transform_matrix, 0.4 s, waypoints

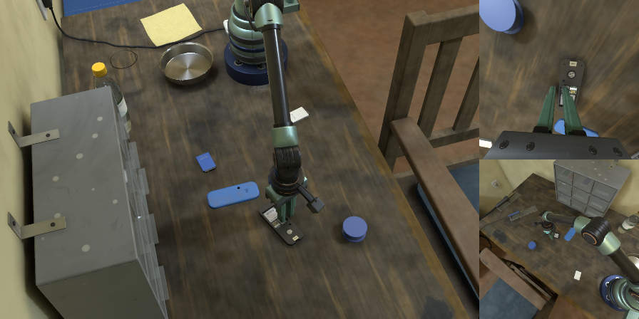R 502 -72 16, -8 1 -100, 37 -93 -4, 13. Camera 1117 -263 1067, -60 10 -79, 25 97 -7
matrix: 0.925 0.371 -0.083 0.502 0.373 -0.928 0.012 -0.072 -0.072 -0.042 -0.997 0.016; gripper: 0.013

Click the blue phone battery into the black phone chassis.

matrix: 0.928 0.372 -0.002 0.488 0.372 -0.928 0.000 -0.078 -0.002 -0.001 -1.000 0.034
